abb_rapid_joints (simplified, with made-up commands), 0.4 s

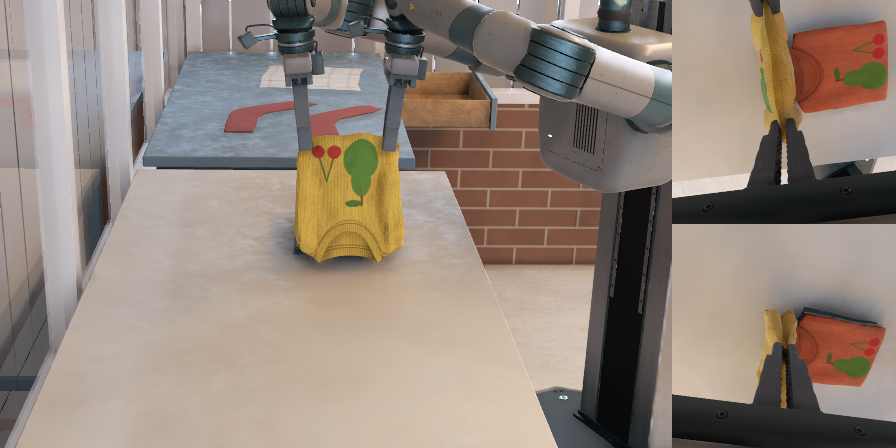R joints 105 12 -87 63 -74 103 -102, 688 -48 235, -9 4 -99, -41 -91 0, 6. L joints 109 20 -85 103 105 -94 60, 552 14 235, 10 -4 -99, -41 -91 0, 7. Torso joints 591. Base. Camera 1507 1687 792, -43 -84 -35, -89 45 2
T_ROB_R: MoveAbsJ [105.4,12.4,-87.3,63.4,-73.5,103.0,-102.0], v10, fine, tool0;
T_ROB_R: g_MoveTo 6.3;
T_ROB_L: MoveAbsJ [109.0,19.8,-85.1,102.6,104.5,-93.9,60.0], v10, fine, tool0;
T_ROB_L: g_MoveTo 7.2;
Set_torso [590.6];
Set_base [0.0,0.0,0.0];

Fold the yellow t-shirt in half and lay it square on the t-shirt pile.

T_ROB_R: MoveAbsJ [104.8,17.6,-86.9,69.8,-73.3,102.4,-100.8], v80, fine, tool0;
T_ROB_R: g_MoveTo 0.0;
T_ROB_L: MoveAbsJ [109.1,15.7,-85.4,102.3,104.0,-93.3,63.3], v80, fine, tool0;
T_ROB_L: g_MoveTo 0.0;
